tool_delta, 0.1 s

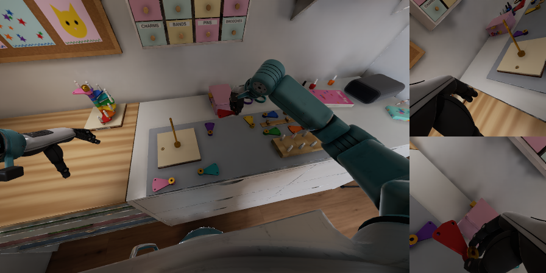R 130 390 448, 1 100 0, -20 1 98, 15, tips 15 32 124, 24 63 125, 6 60 125. L -372 366 212, 0 100 0, -22 0 -98, 96, tips 15 12 123, 21 -106 124, 4 -106 125. Base. Head -12 52. Camera 537, 0 79 62, 100 0 0

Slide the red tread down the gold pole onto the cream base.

R539494459500500489485t501509498i499493498m500497499 L500500500 B500500500 E500500
